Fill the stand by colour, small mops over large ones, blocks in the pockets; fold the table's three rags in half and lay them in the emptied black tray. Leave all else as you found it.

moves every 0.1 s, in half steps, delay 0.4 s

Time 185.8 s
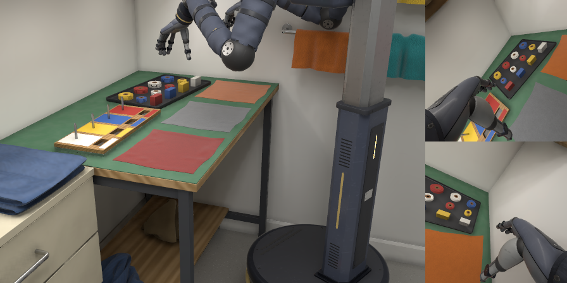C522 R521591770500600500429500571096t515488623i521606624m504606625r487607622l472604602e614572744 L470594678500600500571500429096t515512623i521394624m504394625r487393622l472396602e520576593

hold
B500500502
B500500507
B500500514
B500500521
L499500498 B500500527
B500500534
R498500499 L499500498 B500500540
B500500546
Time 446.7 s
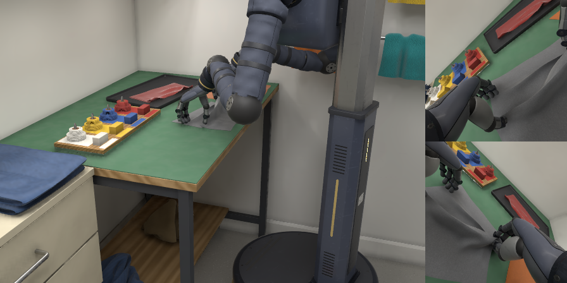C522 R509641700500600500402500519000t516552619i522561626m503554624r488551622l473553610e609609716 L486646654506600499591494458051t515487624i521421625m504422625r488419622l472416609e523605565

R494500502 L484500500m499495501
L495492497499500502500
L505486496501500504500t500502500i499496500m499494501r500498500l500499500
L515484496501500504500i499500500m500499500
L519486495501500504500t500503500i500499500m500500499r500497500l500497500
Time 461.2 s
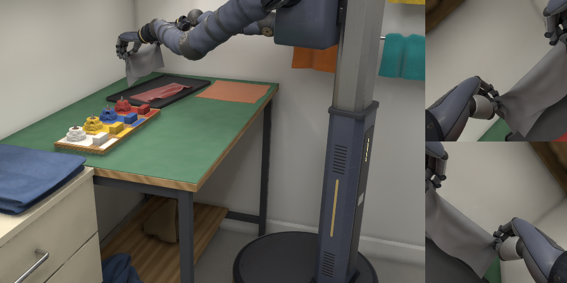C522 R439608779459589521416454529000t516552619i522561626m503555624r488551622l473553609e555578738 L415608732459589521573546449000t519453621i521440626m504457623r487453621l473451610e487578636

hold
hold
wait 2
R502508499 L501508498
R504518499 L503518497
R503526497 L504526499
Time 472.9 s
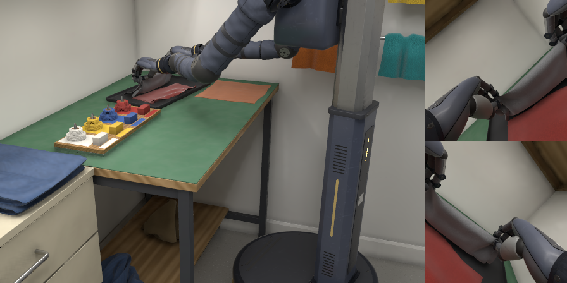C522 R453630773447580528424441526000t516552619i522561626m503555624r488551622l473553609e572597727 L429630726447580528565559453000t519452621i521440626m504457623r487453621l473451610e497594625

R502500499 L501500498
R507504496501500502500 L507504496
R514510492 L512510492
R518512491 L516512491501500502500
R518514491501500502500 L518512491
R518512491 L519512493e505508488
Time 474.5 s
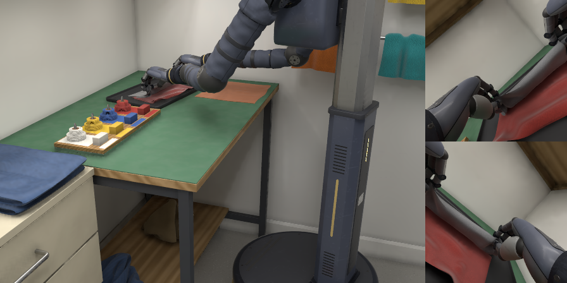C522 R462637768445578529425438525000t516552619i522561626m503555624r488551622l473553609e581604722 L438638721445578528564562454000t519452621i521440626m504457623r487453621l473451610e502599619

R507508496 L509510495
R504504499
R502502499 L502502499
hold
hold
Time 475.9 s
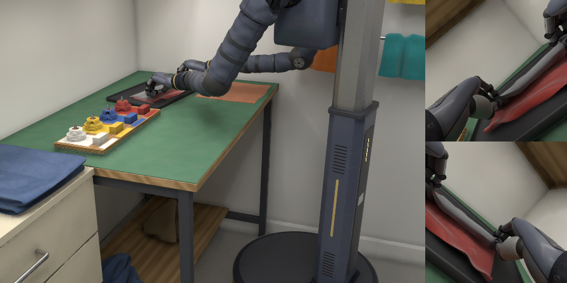C522 R466642766443577529427437524000t516552619i522561626m503555624r488551622l473553609e585606719 L442642719444578529563563454000t519452621i521440626m504457623r487453621l473451610e505602617

L504484499496500495500
L506484498
L508486498499500496500
L509490495
L507492496499500498500
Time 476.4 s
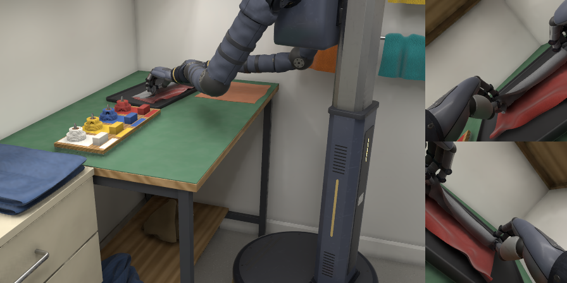C522 R466642766443577529427437524000t516552619i522561626m503555624r488551622l473553609e585606719 L443637719448581527566558452000t519452621i521440626m504457623r487453621l473451610e503601616

L505494496
L504496499
hold
hold
hold
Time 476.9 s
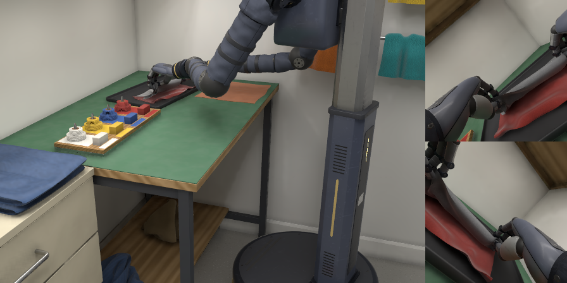C522 R466642766443577529427437524000t516552619i522561626m503555624r488551622l473553610e585606719 L445634718450583526568556451000t519452621i521440626m504457623r487453621l473451610e503602615

hold
L502506499
L502512499499500498500
L502514499
L502514499
L503516497
L503516497498500499500
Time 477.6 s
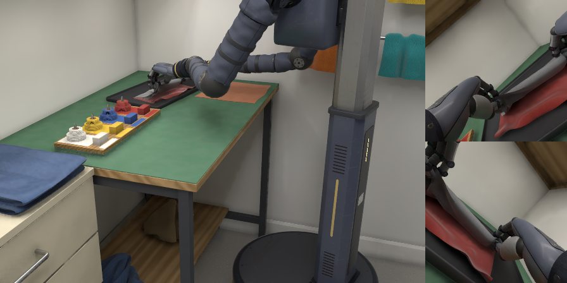C522 R466642766443577529427437524000t516552619i522561626m503555624r488551622l473553609e585606719 L446634718450583526568555451000t519452621i521440626m504457623r487453621l473451610e504602614

L502514499
L502512499
L502512499
L502510499t502469480
L500504500t500478487i499522491m501503497r500498501l499498500
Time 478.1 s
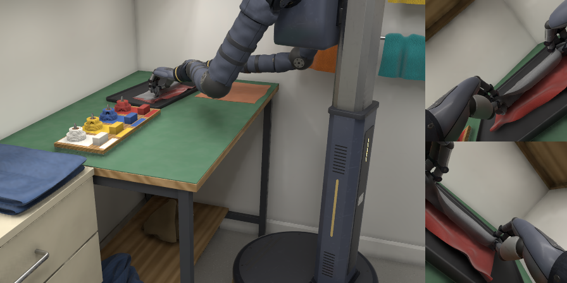C522 R466642766443577529427437524000t516552619i522561626m503555624r488551622l473553609e585606719 L446638718452584525568554451000t519452621i521440626m504457623r487453621l473451610e505602615

L496498501t498496498i500511496m500493500r500493501l500496499
L495496504t496514503i500500499m500484502r500489500l500487500
L497496503t495512503i499503499m500487502r500492500l500492500
L497496503t495520503i499495499m500482501r500489500l502492500
L496496501t498508501i500497500m500493500r500495500l500495500
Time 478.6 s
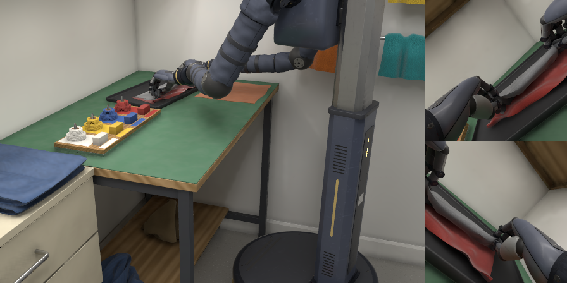C522 R466642766443577529427437524000t516552619i522561626m503555624r488551622l473553609e585606719 L447641718452584525568554451000t519452621i521440626m504456623r487452621l472450610e505603615

L496496501t500509500i500492500m500492500r500491500l500492500
L497496503t501503500i500496501m500498501r500495500l499493500
L495498504t501506500i500493500m500494500r500492500l500491500
L497496503i500495500m500496500l500494500
L502492499r500497500e493496496
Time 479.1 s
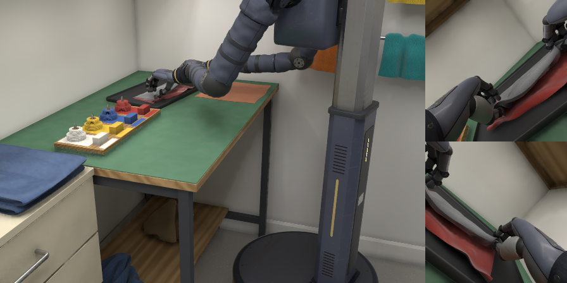C522 R466642766443577529427437524000t516552619i522561626m503555624r488551622l473553609e585606719 L446640718452584525568554451018t514470624i521438625m504436625r487438622l473438609e505602616

L507486496
L509484493
L509486495
L507486496
L509486495
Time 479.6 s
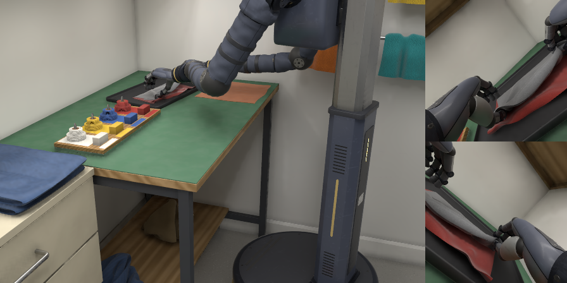C522 R466642766443577529427437524000t516552619i522561626m503555624r488551622l473553609e585606719 L445639719452584525568554451032t515476624i521430625m504430625r487429622l473427609e504601616

L509486495
L507486496
hold
hold
hold
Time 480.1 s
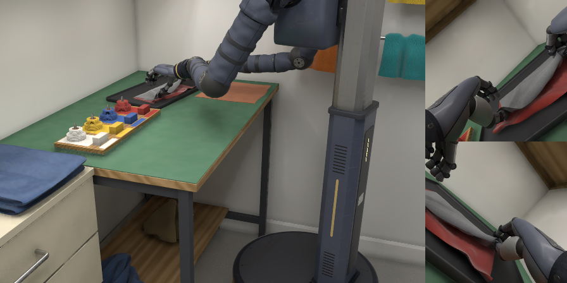C522 R466642766443577529427437524000t516552619i522561626m503555624r488551622l473553609e585606719 L447634717452584525568554451032t515477624i521429625m504430625r487429622l472427609e504602614

L507500496498500494500
L516500491495500491500t500501500m500499500
L520502488495500491500
L520502488495500489500i500499500r500499500l500499500
L516500489494500487500t500501500
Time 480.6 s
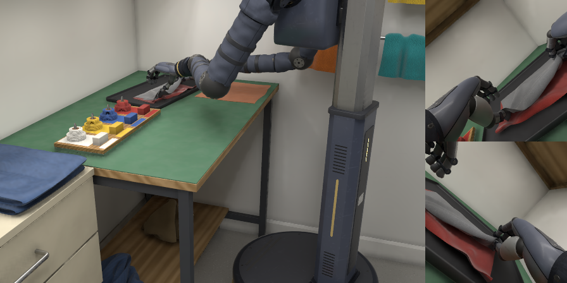C522 R466642766443577529427437524000t516552619i522561626m503555624r488551622l473553609e585606719 L448633717452584525568554451032t515477624i521429625m504430625r487429622l472427609e504602613

L514496492492500486500t500501500i500499500m500499500l500499500
L507494496492500486500t500501500i500499500r500499500l500499500
L501488502494500485500t500502500i500499500m500499500r500499500l500499500
L497486503492500486500t500501500i500499500m500499500r500499500l500499500
L497486503492500486500t500501500i500499500m500499500r500499500l500498500
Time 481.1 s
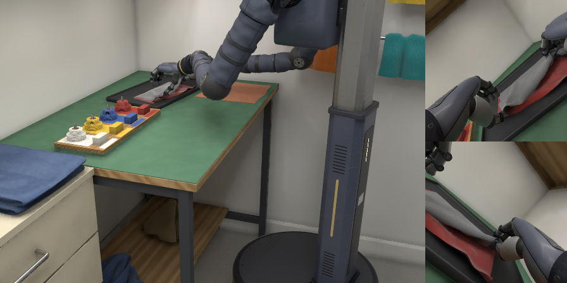C522 R466642766443577529427437524000t516552619i522561626m503555624r488551622l473553609e585606719 L453634714462590520574543448034t515478624i521429625m504429625r487428622l472426609e504603611

L495486504494500485500t500501500i500499500m500499500r500499500l500499500
L495488504494500485500
L495488504493500490500
L499490502495500491500
L498494501
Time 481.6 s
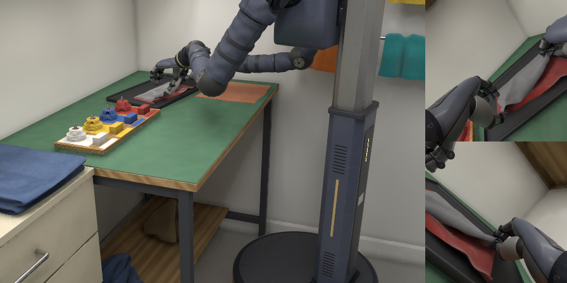C522 R466642766443577529427437524000t516552619i522561626m503555624r488551622l473553609e585606719 L454631714473595514578530446037t515479624i521427625m504427625r487427622l472425609e501600614

hold
hold
hold
L500508506498504501500t500504500i500496500m500496500r500496500l500496500
L499518513498510501500
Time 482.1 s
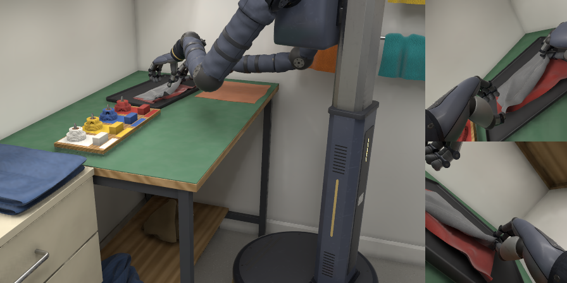C522 R466642766443577529427437524000t516552619i522561626m503555624r488551622l473553609e585606719 L453629714482598510581520445038t515480624i521427625m504427625r487426622l472424609e499598617

L499522517498512501500
L499522517499512502500t500502500
L498522515499510502500r500499500l500499500
L499520511498508501500
L500516506e494496502
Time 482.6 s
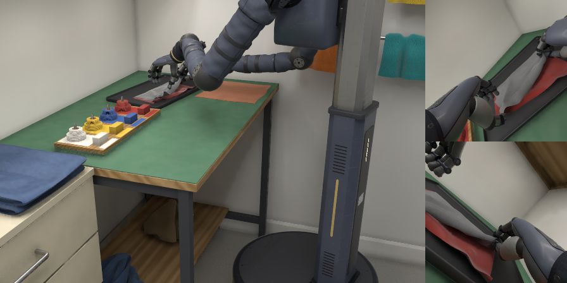C522 R466642766443577529427437524000t516552619i522561626m503555624r488551622l473553609e585606719 L453631716482598509578520441045t515483624i521423625m504423625r487423622l472421609e499598618

L501516502
L500518500
L500518500
L500516500
L500514500t500499500r500502500l500502500
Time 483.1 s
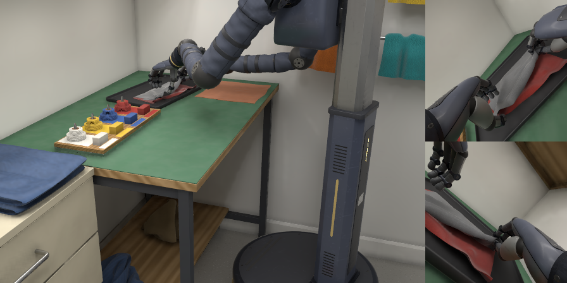C522 R466642766443577529427437524000t516552619i522561626m503555624r488551622l473553609e585606719 L453637719482598509574519435047t515484624i521423625m504423625r487422622l472420609e497597620

L500508500t501495500i500503500m500501500
L499502502t500497500m500503500r500503500
L497500503t500497500i500502500m500501500r500504500l500503500
L497500503t500493499i500504499m500503499r500505500l500506500
L497500503t500499500i500501500m500502500
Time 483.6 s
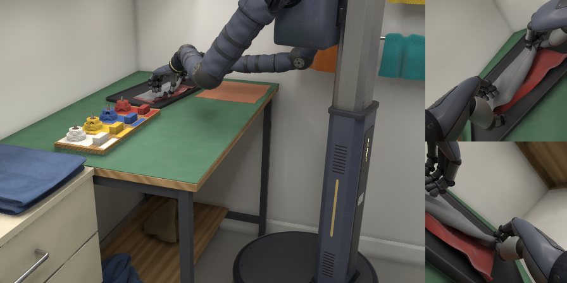C522 R466642766443577529427437524000t516552619i522561626m503555624r488551622l473553609e585606719 L453641719482598509574519435046t515484624i521423625m504423625r487423622l472421609e498597620

L497500503t500497500i500503500r500504500l500505500
L496500501m500502501r500503500
L496500501t500497500i500504500m500505500r500505500l500504500
Lt500497500i500504500m500505500
L497500503t500497500i500504500m500505500r500504500l501504500
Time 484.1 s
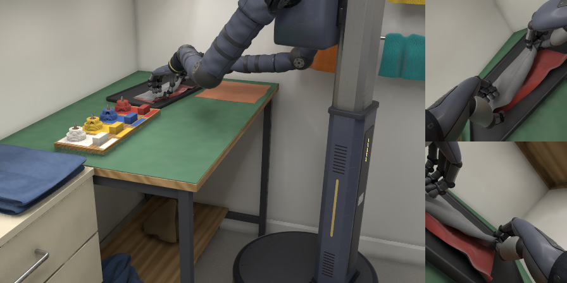C522 R466642766443577529427437524000t516552619i522561626m503555624r488551622l473553609e585606719 L452641720482598509574519435036t515478624i521427625m504426625r487428622l472427609e498597621

L497500503t500497500i500504500m500505500r500503500
Lt500497500i500504500m500505500l500502500
L498500501t500496500m500503500
hold
Li500501500
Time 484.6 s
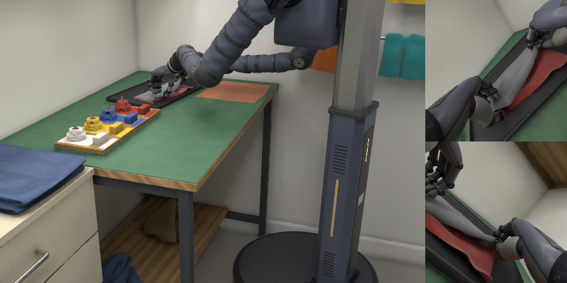C522 R466642766443577529427437524000t516552619i522561626m503555624r488551622l473553609e585606719 L451641721482598509574519435027t515474624i521433625m504433625r487435622l472433609e498596622

Lt500497499i500502499m500502499r500506500l500506500
Lt500498500i500502500m500502500r500502500l500502500
L499498502t500498500i500501500m500501500r500504500l501504500
L497500503i500501501m500502501r500504500l501504500
L497500503t500497500i500504500m500505500r500505500l500506500
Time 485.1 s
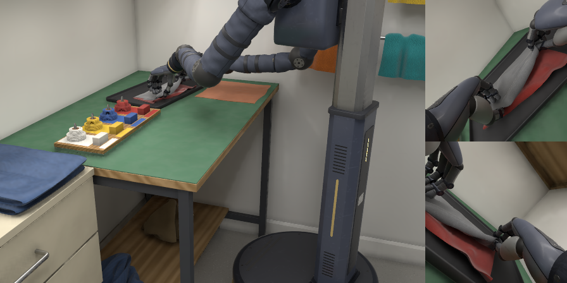C522 R466642766443577529427437524000t516552619i522561626m503555624r488551622l473553610e585606719 L451641721482598509574519435018t515469624i521437625m504437625r487437622l472435610e498596622

L499500502t500497500m500505500r500506500l500506500
L499500502t499497501i500505500m500506500r500506500l500506500
Lt499497500i500504500m500505500r500506500l500506500
Lt500496500i500505500m500506500r500506500l500506499
Lt500494500i500505500m500506500
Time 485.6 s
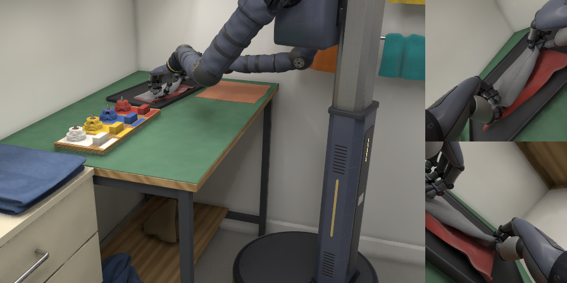C522 R466642766443577529427437524000t516552619i522561626m503555624r488551622l473553609e585606719 L450641722482598509574519435010t516466624i521441625m504442625r487445622l472443610e498595623

Li500505500m500506500
Lt500495500i500506499m500505499
Lt500492499i500507498
Lt500493499i500504499
Lt501490497i499505498m501504498
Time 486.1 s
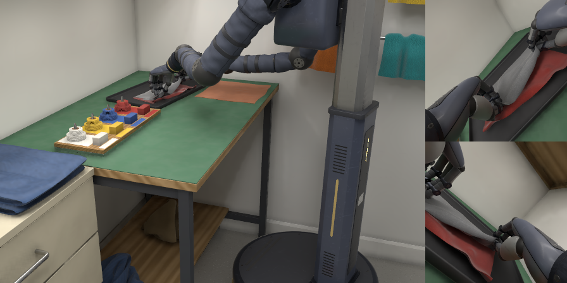C522 R466642766443577529427437524000t516552619i522561626m503555624r488551622l473553610e585606719 L450641722482598509574520435000t515462625i521447626m504450626r487452622l472451609e498595623

Lt501484494i498509497m501506497
Lt502481493i498511496m501507497
Lt502481493i499511496
hold
hold
hold
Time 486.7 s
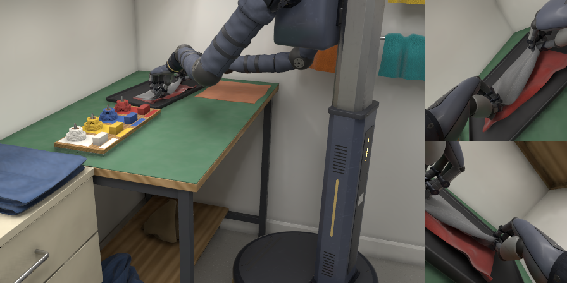C522 R466642766443577529427437524000t516552619i522561626m503555624r488551622l473553609e585606719 L450641722482598509574519435000t515461626i521448626m504451626r487453622l472451609e498595623

hold
R496492501 L496492501501500504500
R493484504 L491486505504500507500
R489478505499500498500 L487482506505500509500
R489476505 L483478507505500509500
R487472506499500498500 L481476507505500511500
R486470508499500498500 L479474508505500511500
R482468509499500498500 L480470510506500513500
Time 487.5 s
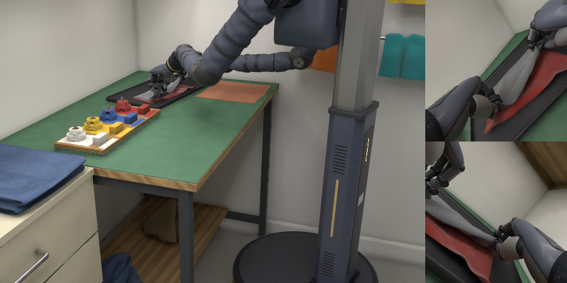C522 R465640766443577529427437524000t516552619i522561626m503555624r488551622l473553609e584605720 L449640722480597511573522435000t515461626i522448626m504451627r487453622l472451609e498595623

R480466510499500498500 L476468511508500512500
R480466510498500499500 L477468513508500512500
R480466510 L476470511505500511500
R480466510499500498500 L476470511505500511500
R479466512 L475468513505500511500
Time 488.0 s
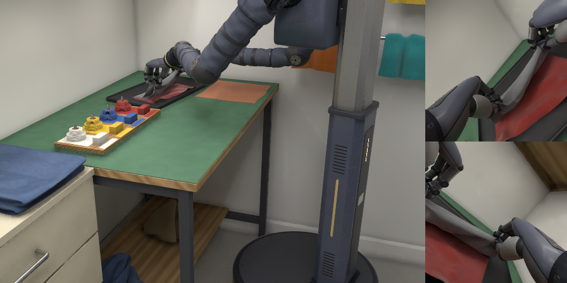C522 R462633768445578529425438525000t516552619i522561626m503555624r488551622l473553609e581603723 L443633725470594515570533437000t515461626i522448626m504451627r487453622l472451609e497594624

R479468512 L477470513505500511500
R477470513 L477470513505500511500
R476470511499500498500 L474472511505500511500e488484508
R474470511 L473472514505500509500
R474472511499500498500 L470476513504500507500
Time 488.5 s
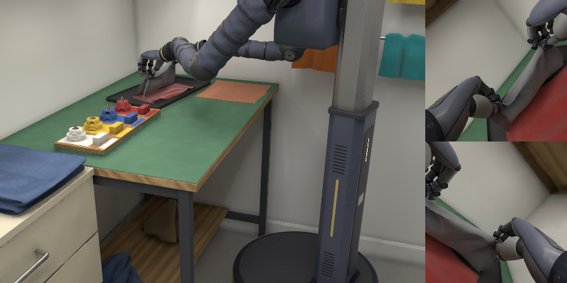C522 R456624771446580528424440525000t516552619i522561626m503555624r488551622l473553609e576599727 L436624728460589520566543439000t515461626i522448626m504451627r487453622l472451609e495592626

R474476511 L473476514504500505500
R477480513499500498500 L475478513503500503500
R479482512498500499500 L477480513501500504500
R482484509 L480484510501500504500
R483486507499500498500 L482486509
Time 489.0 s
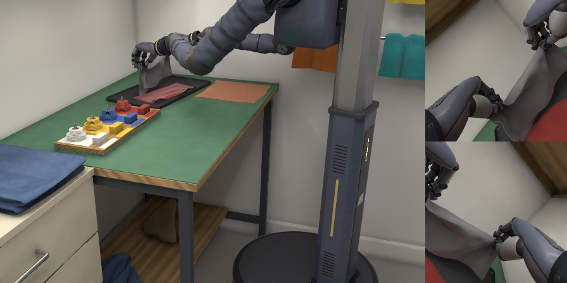C522 R449616774447580527423441525000t516552619i522561626m503555624r488551622l473553609e569594731 L429617732453585524562552441000t515461626i522448626m504451627r487453622l472451609e492588629

R487488506 L485488506502500501500
R489490505 L487490506
R491494505 L490494503501500502500
R494494502 L493494504
R498496501
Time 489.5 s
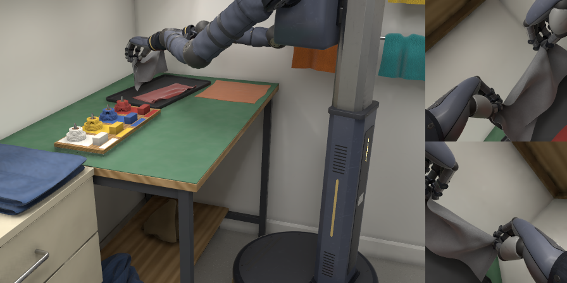C522 R443611777448582526422443526000t516552619i522561626m503555624r488551622l473553609e563588734 L423612736450583525561554442000t515461626i522448626m504451627r487453622l472451609e490583633

hold
R500500500
hold
R500500500499500498500
hold
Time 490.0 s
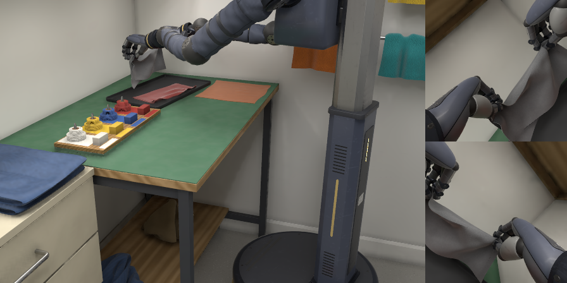C522 R441610778449582526422443526000t516552619i522561626m503555624r488551622l473553609e561585734 L420610737449582526560555442000t515461626i522448626m504451627r487453622l472451609e489581635

hold
hold
hold
hold
hold
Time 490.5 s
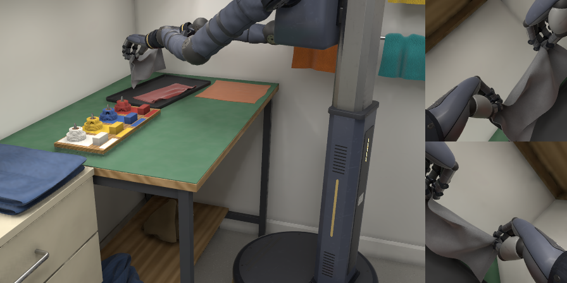C522 R441610778449582526422443526000t516552619i522561626m503555624r488551622l473553609e560585735 L420610737449582526560555442000t515461626i522448626m504451627r487453622l472451609e489581635

hold
R494504502501500502500 L494506502
R489512505 L489512505501500502500
R485518506501500502500 L486518508
R486522508501500502500 L486522508501500502500e496486516
R489526505501500504500 L491526505503500503500e494486510
R496532501 L496530501e498490507
R503532497 L503532497501500502500e499494504
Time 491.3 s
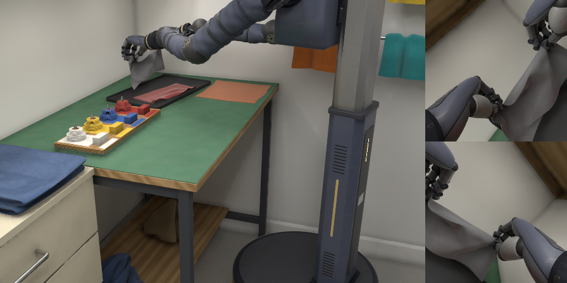C522 R440612779449582526422443526000t516552619i522561626m503555624r488551622l473553609e558583734 L419612738449582526559556442000t515461626i522448626m504451627r487453622l472451609e490580637

R507534496502500501500 L507534496501500502500
R509532495 L509532495e499502498
R513532494 L515530494e500506494
R517528493 L515526487e503514487
R522524490 L521524488
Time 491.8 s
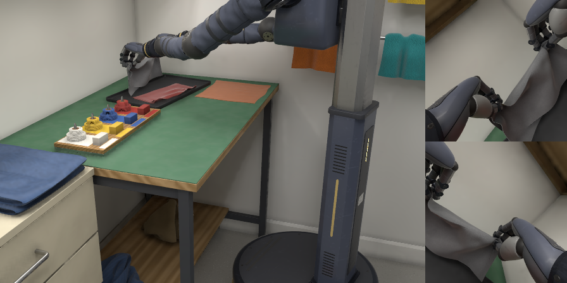C522 R438620780447580527423441526000t516552619i522561626m503555624r488551622l473553609e556583733 L417620738447580527558558443000t515461625i522448626m504451627r487453622l472451609e490578639

R525518487 L525518487
R529514486 L529512486
R529508486 L531506485
R531506485 L531504485
R531504485 L529504484
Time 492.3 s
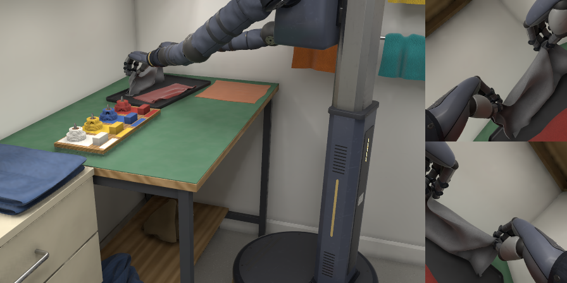C522 R442627778447580527424441525000t516552619i522561626m503555624r488551622l473553609e559587731 L421627736447580527558558443000t515461626i522448626m504451627r487453622l472451609e490581637

R531506485 L529506486
R529510486 L529510486
R527512486501500502500 L527512486501500502500
R523512487 L523514487
R520512490501500502500 L518512491
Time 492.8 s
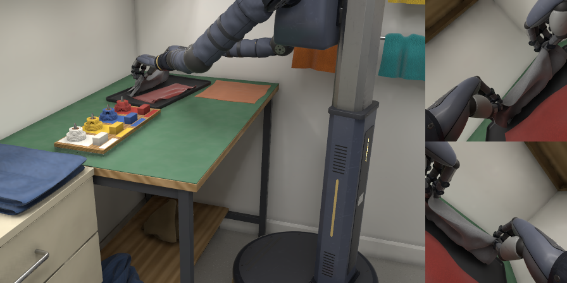C522 R451629774447580528424441525000t516552619i522561626m503555624r488551622l473553610e570597727 L430629732447580527558558443000t515461626i522448626m504451627r487453622l472451609e491588628

R514512492 L515510494
R513510494 L513510494501500502500
R509508495 L511508495
R507504496 L507504496
R503502497
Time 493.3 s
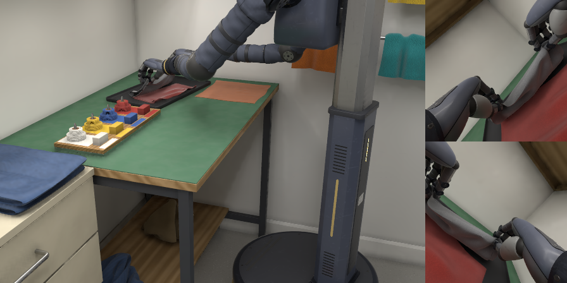C522 R457633770446579528424440525000t516552619i522561626m503555624r488551622l473553609e576601724 L436632728446580528558559443000t515461625i522448626m504451627r487453622l472451609e494592623

hold
L500502500
hold
hold
R505504496501500502500 L505504496
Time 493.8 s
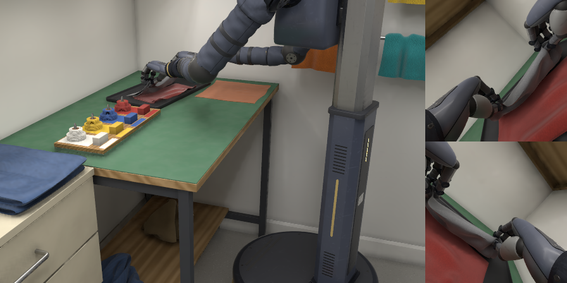C522 R459634769446579528424439525000t516552619i522561626m503555624r488551622l473553609e578602723 L438634727446579528557559443000t515461625i522448626m504451627r487453622l472451609e495593622

R511510495 L511508495e498502492
R514512492501500502500 L514510492
R515510494 L514510492
R514512492501500502500 L514514492
R514514492 L513514494
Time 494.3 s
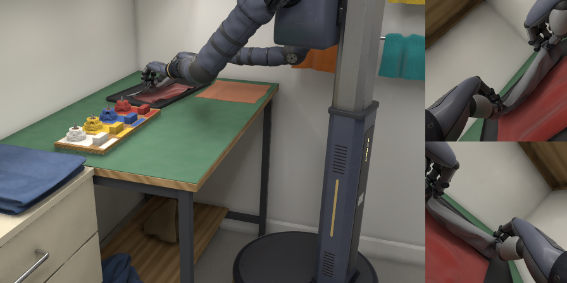C522 R460635769445579528425439525000t516552619i522561626m503555624r488551622l473553609e578602723 L439635727446579528557559443000t515461625i522448626m504451627r487453622l472451609e495594622

R512514492502500501500 L513512494
R513514494503500503500 L513512494
R513512494 L510514493
R513512494501500502500 L511512495
R511510495501500504500 L509510495
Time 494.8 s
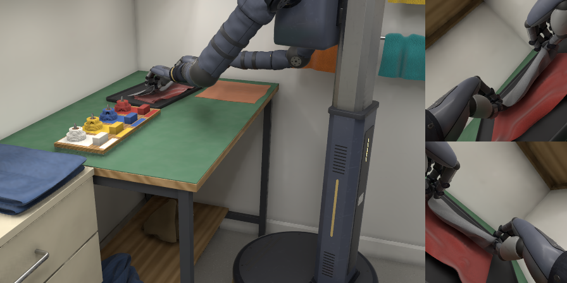C522 R464638767444578528426438525000t516552619i522561626m503555624r488551622l473553610e582605721 L442638725445579528557559443000t515461625i522448626m504451627r487453622l472451609e496595620

R507510496 L507508496
R505506496 L506506498
R505504496 L504506499
R504502499
hold
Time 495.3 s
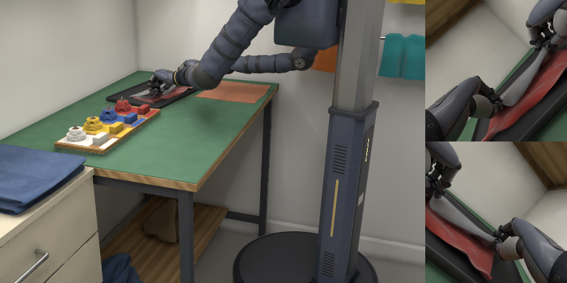C522 R467642765442576530427435523000t516552619i522561626m503555624r488551622l473553609e585606718 L445641724445579528557559443000t515461625i522448626m504451627r487453622l472451609e498597619

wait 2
R498500501t504522486i497474489m502491496 Lt501483494i499509497m500505497l500499501
R498498501t501507496i498484494m501496498r500504500l500504500 L498498501t501489496i499505498m500501498r500497500l500497501
R496496499t499489504i498495498m501503500r500508500l499508500 L497496503t500502498i499494499m500490499r500490500l500490501
R496496501t498482505i498499499m500505500r500509500l501506499 L497496503t500499499i499498499m500496499r500494500l500495500
R496496501t498477506i498502499m500509501r500508500l500507500 L497496503t501508499i499489498m500488499r500489500l500491500
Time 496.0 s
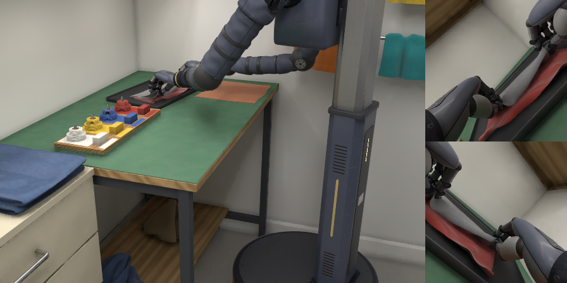C522 R468642765442576530427435523000t516552619i522561626m503555624r488551622l473553609e586607718 L446642724446579528557559443000t515461626i522448626m504451627r487453622l472451609e498597619

R496496501i499503500m500506501r500504500 L497496503t501504500i500494500m500496500r500496500l500496499
R494494502t500492501i500505500m500505501r500505500l500507500 L497496503t500509500i500490500m500491500r500491500l501490499
R494494502t500498500 L497496503t500504500i500496500m500496500r500495500l500494500
R496496501t500497499i500505500m500504500r500506500l500506500 L497494503t500508500i500494500m500492500r500492500l500491500
R496496501t500498499i500503500r500503500l500503500 L497494503t500504500i500497500m500496500r500496500l500496500
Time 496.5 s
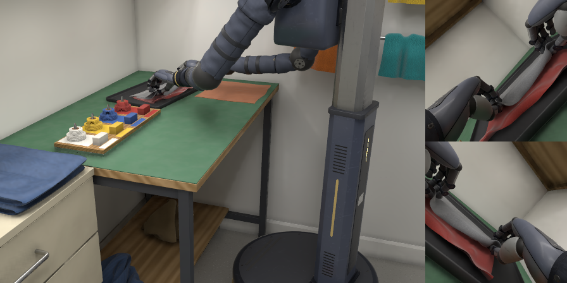C522 R467642765442576530427435524009t515535624i521560625m504560625r488561622l473561609e585606718 L445641724446579528557559443003t515462624i521444625m504444625r487444622l472443610e498597619

R496496501t500495500i500505500m500505500r500505500l500505500 L497496503t500506500i500494500m500494500r500494500l500494500
R498496501m500504500 L497496503t500504500
R505496496 L504496499
R515496494 L515496494
R520496490 L521496488
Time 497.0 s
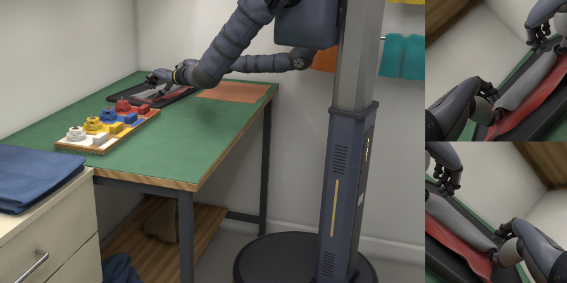C522 R465641766442576530427435523025t515526624i521567625m504567625r488568622l473570609e584606718 L444640725446579528557559443025t515473624i521434625m504433625r487433622l472431609e498596620

R523494487 L523494487
R525494487 L525496487
R527494486 L528494488
R525490487 L525490487e501504481
R523486487 L523486487e498502480
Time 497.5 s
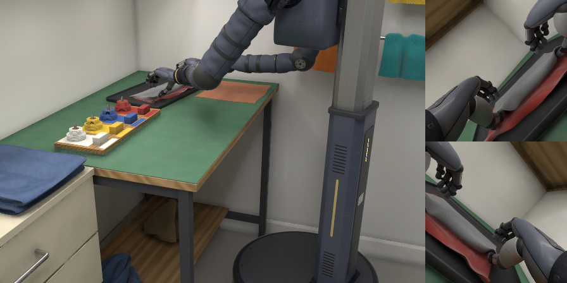C522 R467640764442576530427435524033t515523625i521570625m504571626r488571622l473573609e587607717 L446639724446579528557559443032t515477624i521429625m504430625r487429622l472427609e498597618

R520482490 L520482490
R516478491 L519478493
R513474494 L513474494
R509474495 L509474495
R507476496 L507478496
